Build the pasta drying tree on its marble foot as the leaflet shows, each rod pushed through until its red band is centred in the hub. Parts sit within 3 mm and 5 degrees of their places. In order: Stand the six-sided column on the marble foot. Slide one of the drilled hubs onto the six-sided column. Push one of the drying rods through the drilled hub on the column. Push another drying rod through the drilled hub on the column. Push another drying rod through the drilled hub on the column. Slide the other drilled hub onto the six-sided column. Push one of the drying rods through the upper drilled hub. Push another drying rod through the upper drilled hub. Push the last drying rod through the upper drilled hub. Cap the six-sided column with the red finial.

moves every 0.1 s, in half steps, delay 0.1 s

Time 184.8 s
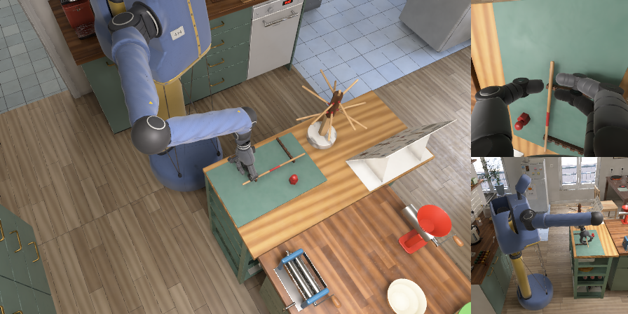C560 R524867441514595473452530582018t500479658i515520660m485519660e440729405

hold
R501512504499500498500
R505526503
R506534500499500498500
R508534498
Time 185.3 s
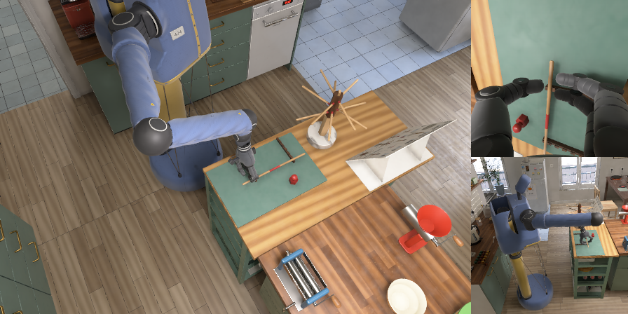C560 R525870441515595473452531582018t500479658i515520660m485519660e441731405

R505530496499500498500e504522499
R503526497
R503522497
R501518497
R501508497
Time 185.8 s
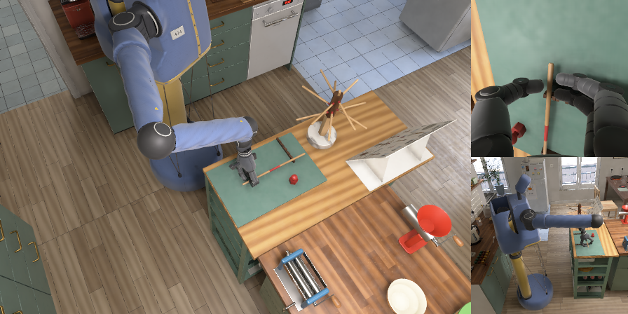C560 R526879440515595473453531582018t500479658i515520660m485519660e442737405

hold
hold
R499498504t500505500i500496500m500496500
Ri500495500m500495500
Rt500505500i500495500
Rt500503500i500495500m500495500
